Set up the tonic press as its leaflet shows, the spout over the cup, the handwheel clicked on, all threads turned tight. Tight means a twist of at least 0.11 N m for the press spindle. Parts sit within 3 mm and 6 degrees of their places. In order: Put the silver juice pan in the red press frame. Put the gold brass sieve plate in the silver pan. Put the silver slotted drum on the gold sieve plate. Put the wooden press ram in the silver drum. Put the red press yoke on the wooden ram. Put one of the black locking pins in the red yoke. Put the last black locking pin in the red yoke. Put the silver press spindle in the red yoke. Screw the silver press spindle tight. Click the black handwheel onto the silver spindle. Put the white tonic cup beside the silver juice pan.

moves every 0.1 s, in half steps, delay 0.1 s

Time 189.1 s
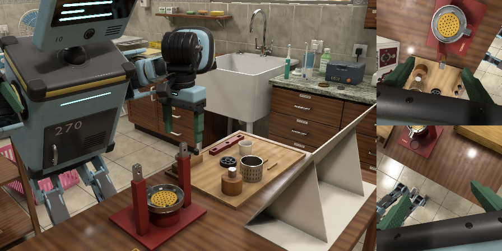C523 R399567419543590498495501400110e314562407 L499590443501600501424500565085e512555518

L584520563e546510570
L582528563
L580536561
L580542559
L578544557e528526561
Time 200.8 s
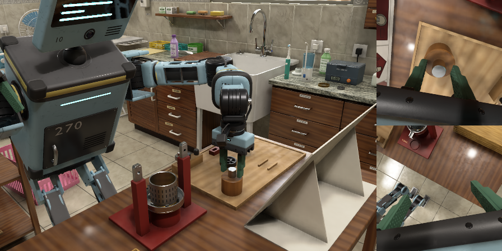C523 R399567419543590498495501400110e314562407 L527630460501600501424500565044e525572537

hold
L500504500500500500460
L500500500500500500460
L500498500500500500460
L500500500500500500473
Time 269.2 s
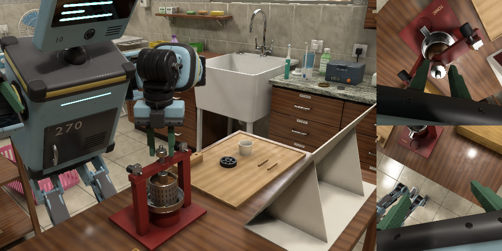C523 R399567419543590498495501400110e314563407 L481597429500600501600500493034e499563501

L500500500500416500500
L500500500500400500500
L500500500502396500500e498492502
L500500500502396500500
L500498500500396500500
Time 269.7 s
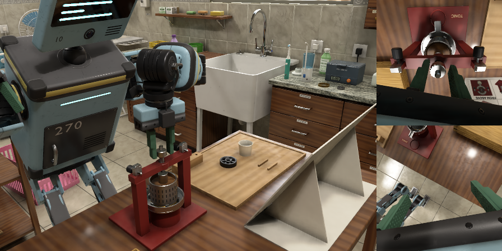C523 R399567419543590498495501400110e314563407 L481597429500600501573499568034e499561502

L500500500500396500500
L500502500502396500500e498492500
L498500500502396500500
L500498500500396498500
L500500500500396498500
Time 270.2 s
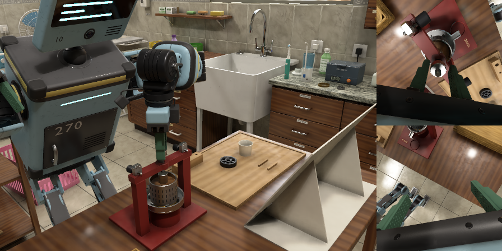C523 R399567419543590498495501400110e314563407 L481597429500600501483499599034e499560502

L500500500500396500500e500492502
L500500500500394500500
L500500500500394500500
L500500500502396500500e496492500
L500500500502396502500
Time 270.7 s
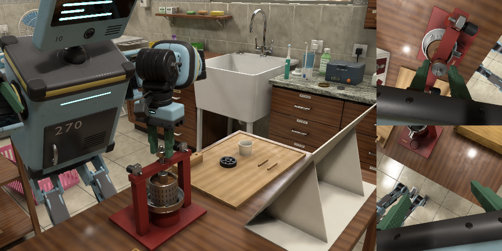C523 R399567419543590498495501400110e314563407 L481597429501600501408500539034e499558502

L500500500500396500500
L500500500500396500500e500490504
L500500500500396500500
L500498500500404500500
L500500500500440500500
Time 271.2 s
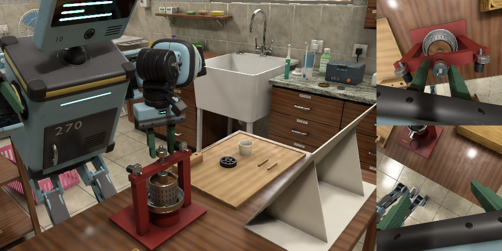C523 R399567419543590498495501400110e314563407 L481597429500600501417501445034e499556503

L500500500500478500500
hold
hold
hold
L498500498500502498495
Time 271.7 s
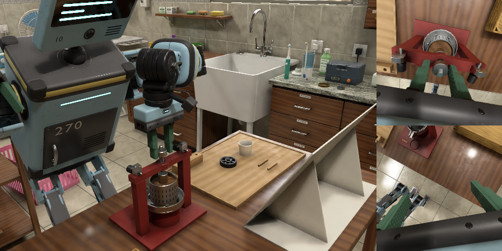C523 R399567419543590498495501400110e314563407 L481597429500600501428501431034e499556503

hold
L500500498500500500495
hold
L500500500500500500495
hold
L500500500500508500500
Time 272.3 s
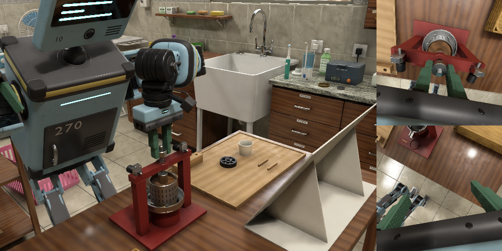C523 R399567419543590498495501400110e314563407 L480597429501600501427501431025e499556503

L500502500500546500500e500498500
L500502502500586500500
L500502502500604500500
L498504502502608500500
L498504502502610500500e500508498
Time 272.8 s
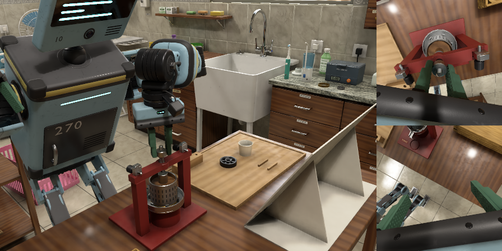C523 R399567419543590498495501400110e314563407 L481597429501600500401501489025e499558502

L496504502502610500500
L496506502502610500500e500506498
L496506502502610500500
L496506502502610500500
L496508504502610500500e502506500
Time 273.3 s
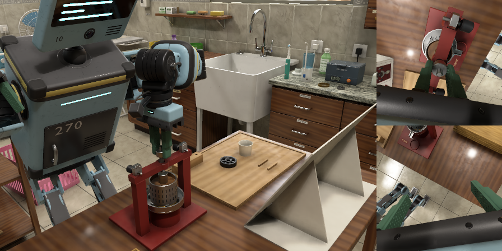C523 R399567419543590498495501400110e314563407 L481597429501600500440501580025e499560502

L496508504502610500500e502506500
L494508504502610500500e502508500
L494508504502610500500e502508500
L494508504502610502500e502508500
L494508506504610502500
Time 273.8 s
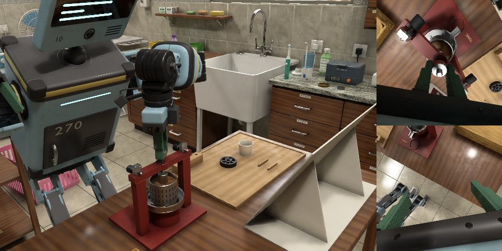C523 R399567419543590498495501400110e314563407 L481597429501600500538500593025e499560502

L498508504502610500500
L500506502502612500500
L500506502502604502500e500504498
L500504500500564502500
L500504500500524500500
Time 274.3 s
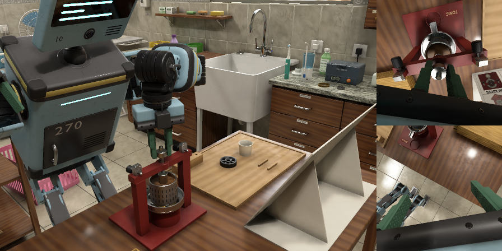C523 R399567419543590498495501400110e314563407 L480598430500600501598499521025e500562502

hold
hold
L498502498500500500515
hold
hold
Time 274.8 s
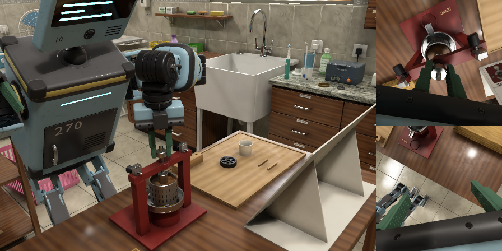C523 R399567419543590498495501400110e314563407 L480598430501600501599499516033e500562501

hold
L500496500
L500480500
L502460504
L515442522500496500500e505452520
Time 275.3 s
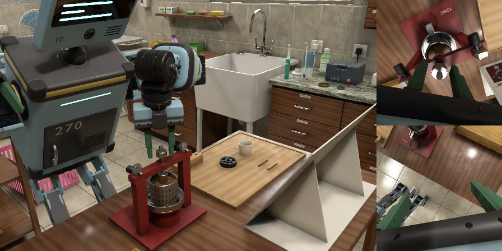C523 R399567419543590498495501400110e314563407 L480595429501600501599499516040e499560501

L531438541500490500536e521446539
L546452562500484500500e542454563
L555478576500480500500e559476576
L559494582500478500500e563490582
L561504582500478500500e555486588
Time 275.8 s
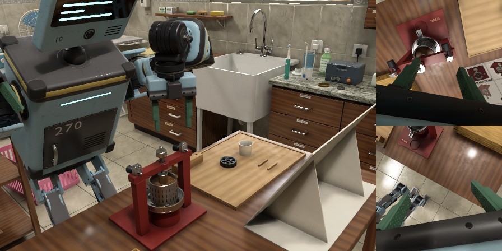C523 R399567419543590498495501400110e314563407 L491584445501600500596499530076e511550519

L559512582500478500500e549490590
L557520582502478500500e547510588
L557528580502480500500e543522581
L557534578500480502500e537522581
L557538576500480500500
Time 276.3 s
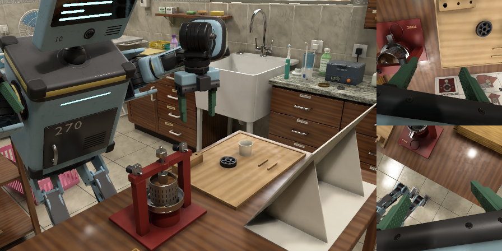C523 R399567419543590498495501400110e314563407 L507589467501600501588499548076e523552543

L555542576502480500500
L553548572502480500500
L550554568500482500500
L546564562500484500500e511532574
L542572559500484500500
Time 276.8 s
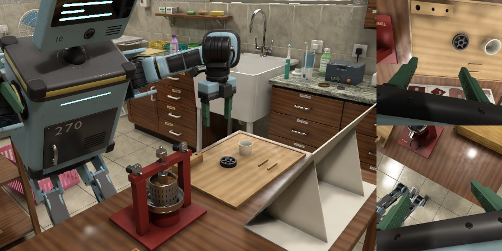C523 R399567419543590498495501400110e314563407 L521602487501600500577499563076e528562565

L536580549500486500500
L529588537500490500500
L521592525502494500500
L513590518502496500500
L506572510
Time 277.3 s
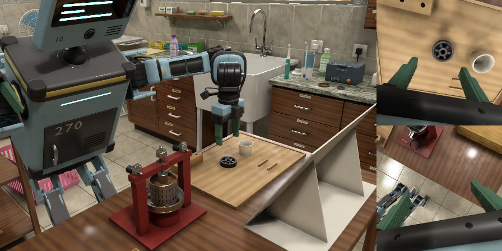C523 R399567419543590498495501400110e314563407 L529626498500600501571499571076e529573575

L502548504
L500524500
hold
hold
hold
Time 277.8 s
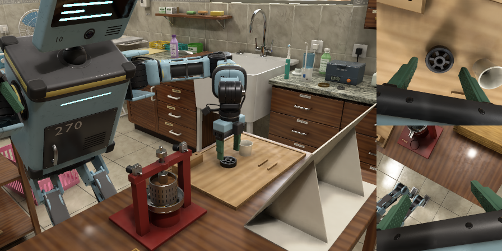C523 R399567419543590498495501400110e314563407 L530635499500600501570499571076e529576576

L500510502500498500500
L500524502
L500530502
L500530500498500500500
L500526500
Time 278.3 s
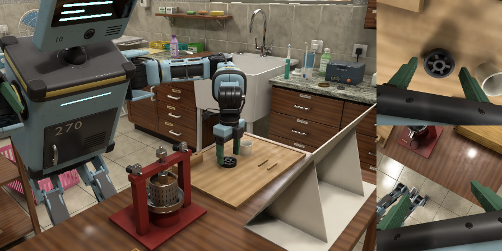C523 R399567419543590498495501400110e314563407 L529641499500600501570499572076e529578576

L500520500
L500512500
hold
hold
L500500500500500500460
L500500500500500500460
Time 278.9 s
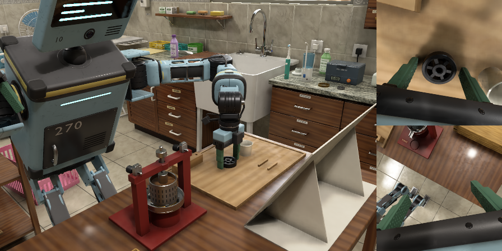C523 R399567419543590498495501400110e314563407 L529643499500600500570500572076e529579576

L500500500500500500460
L500500500500500500460
L500500500500500500490
L500500500500500500490
L500500500500500500490
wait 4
L500480500
L500456500
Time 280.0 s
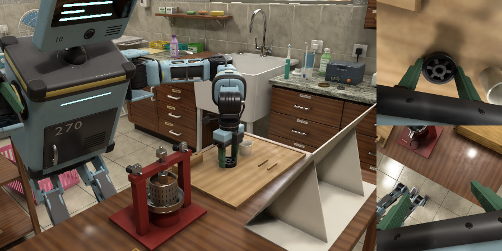C523 R399567419543590498495501400110e314563407 L529643499500600500570500572056e529578576

L498430498e500470498
Re496498502 L494412494e498462494
L487402484e499466482
L481404475e499460470
L475412465
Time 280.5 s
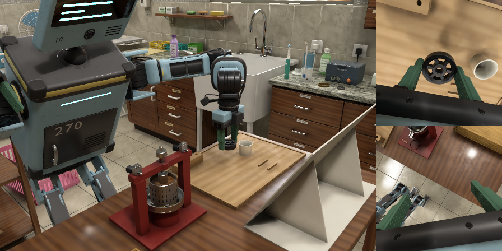C523 R399567419543590498495501400110e314562407 L528621497501600500570500572056e529569573

L468416455500500502500
L460426447
L456432439
L454442432e485458422
L451448428
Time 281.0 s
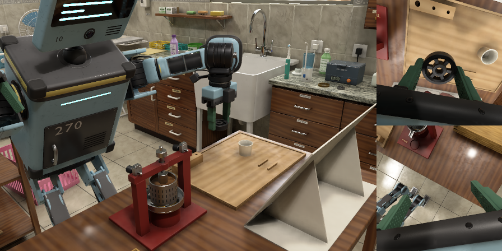C523 R399567419543590498495501400110e314562407 L518600483500600500569500572056e527559556

L447454426
L447460426
L447464424e465470419
L445466422e459470419
L443472420e453476416
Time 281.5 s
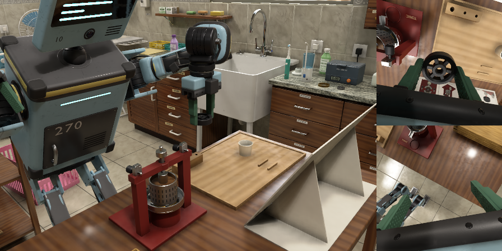C523 R399567419543590498495501400110e314562407 L504589462500600501569499572056e519551533

L443478418e449484418
L443488418e445492420
L443496418e439494422
L445504422e435496424
L449508428e438502434
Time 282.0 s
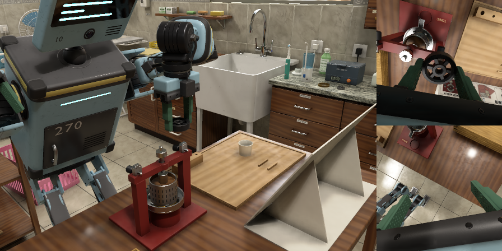C523 R399567419543590498495501400110e314562407 L488585439500600501569499572056e503548510

L464516445e452508450
L479518467
L492512486
hold
hold
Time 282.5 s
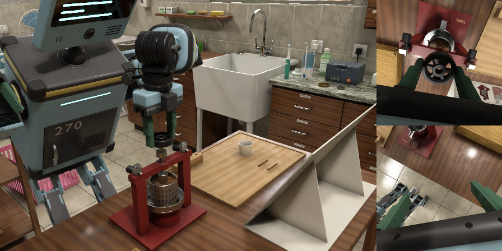C523 R399567419543590498495501400110e314562407 L481588429500600500569499572056e495550503

hold
L498504500
L498508498
L498510498
L498510500
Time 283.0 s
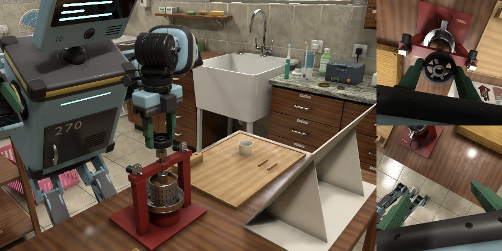C523 R399567419543590498495501400110e314562407 L481589429500600500569500572056e496550503

L500512502
L502514502
L500514500
L500512500
L500506500
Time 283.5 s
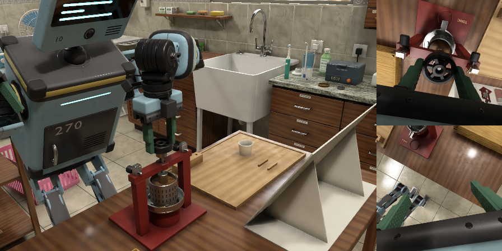C523 R399567419543590498495501400110e314562407 L481593429501600500569500572056e497552503

hold
hold
L498506500
L498510502
L498514502
L498518502
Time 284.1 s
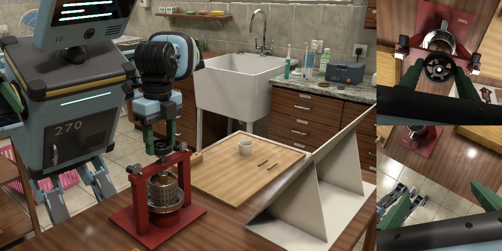C523 R399567419543590498495501400110e314562407 L481593429501600500569500572056e497552503

L498522502
L498526502
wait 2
L498516502
L498506502
L496500504
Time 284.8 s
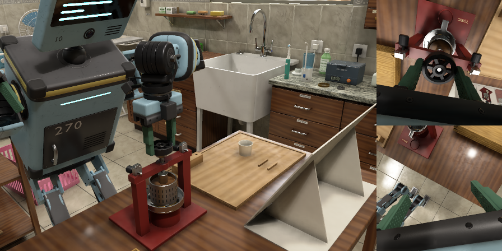C523 R399567419543590498495501400110e314562407 L481593429501600500569499572056e497553503

L496496504
L496496504
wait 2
L498498504
L498500504502502500517
hold
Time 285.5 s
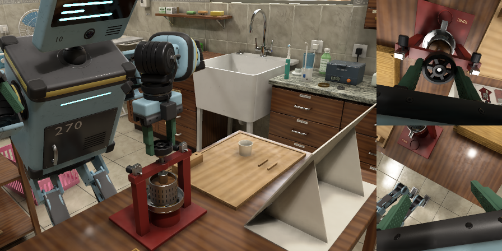C523 R399567419543590498495501400110e314562407 L481593429501600500569499572056e498552503

hold
L502500500500500502500
L502498498
L500478500
L500456506e490472506
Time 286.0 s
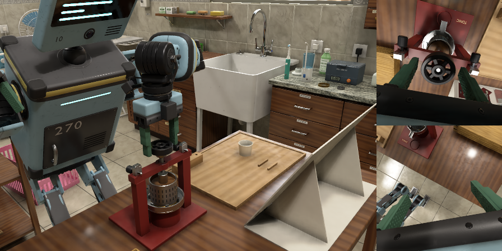C523 R399567419543590498495501400110e314562407 L481593429501600501570499572073e497552503

L523454533496500496500
L548466562494500492496
L565482580492500492500
L569494586492500492500e571492596
L567506588492500492500
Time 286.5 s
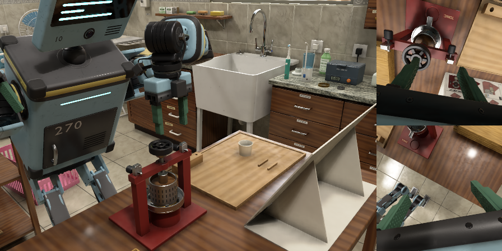C523 R399567419543590498495501400110e314562407 L491584443506600495570499572069e511547521

L565514586494500492500
L565522584494500490500
L565528584492502490500e546524602
L565534584492500492500e538526605
L565536582494500492500e530530603
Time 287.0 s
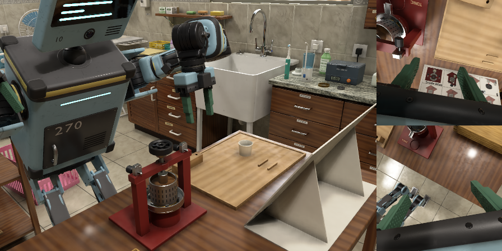C523 R399567419543590498495501400110e314562407 L509589467514598487570499571069e524552550

L563540582494500492500e522534603
L563542580494500492500e514536604
L563542580494500492500
L561542580494500492500
L561546578492500492500
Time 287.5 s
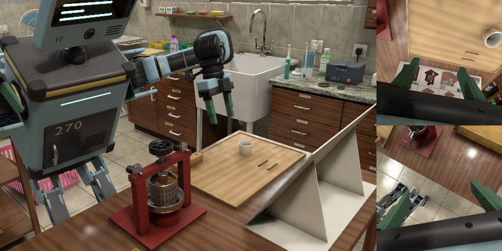C523 R399567419543590498495501400110e314562407 L526600490521596480570499571069e527563578

L561550576492500492500
L559554576494500492500
L555558572494500492500
L550566564494500492500
L542572555496500492500
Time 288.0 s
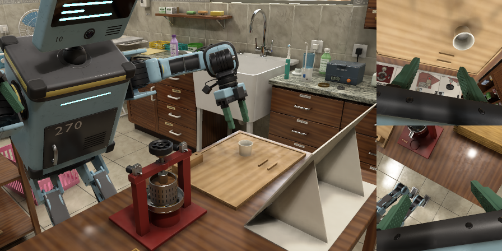C523 R399567419543590498495501400110e314562407 L542615510528592473570500571069e520576603

L527564537
L513548518498500498500
L504526506
hold
hold
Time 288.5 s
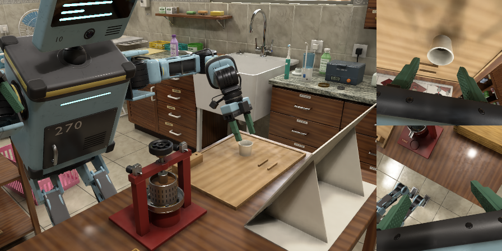C523 R399567419543590498495501400110e314562407 L547628517530591471571499571069e517579609

L500514500500498500500
L498528498500496500500
L498534498
L500534500
L500532502
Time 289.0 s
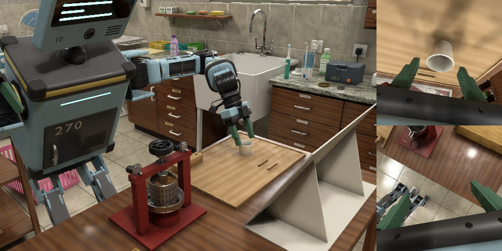C523 R399567419543590498495501400110e314562407 L547634517531591472569499572069e517580609

L500524502
L500514500
hold
hold
L500500500500500500460
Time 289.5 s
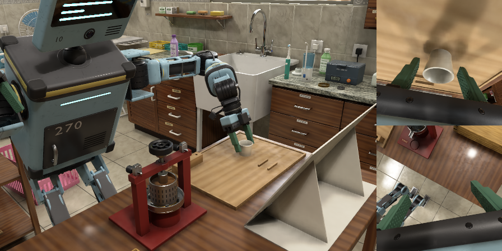C523 R399567419543590498495501400110e314562407 L547638517531591472569499572069e517580609

L500500500500500500460
L500500500500500500460
L500500500500500500460
L500500500500500500490
L500500500500500500490
L500500500500500500490
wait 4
L498476500
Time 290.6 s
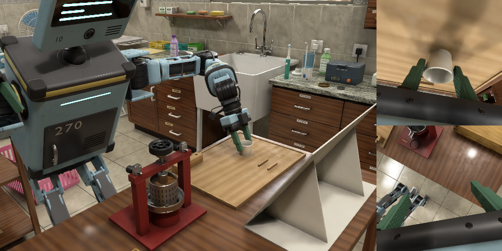C523 R399567419543590498495501400110e314562407 L547638517531591472569499572050e517580609

L494452496
L473438481
Re502500500 L449436464e517480471
L428450450e524476455
L416470443e530478441
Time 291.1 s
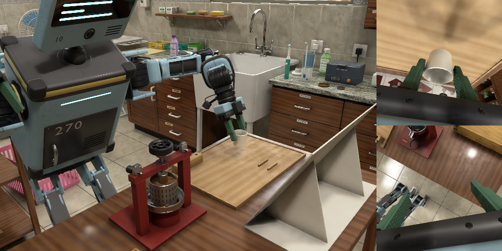C523 R399567419543590498495501400110e314562407 L537624510531591472569499572050e520576603

L410488439e532478427
L410496439500500500500
L410502439
L410506439
L410506439
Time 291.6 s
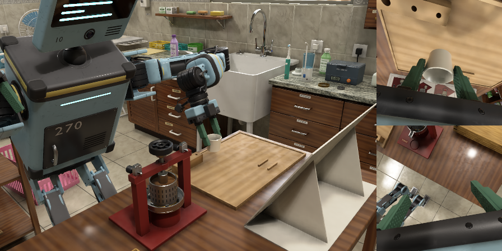C523 R399567419543590498495501400110e314562407 L512622493532591472569498572050e528571579

L410506439e506478378
L410504437
L410504437
L410506439
L412506439
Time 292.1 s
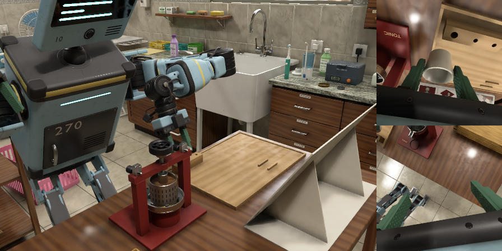C523 R399567419543590498495501400110e314562407 L487624476532591472569498572050e527567544

L416508439e460496387
L424512439e452494398
L432516438
L440518438
L452522440
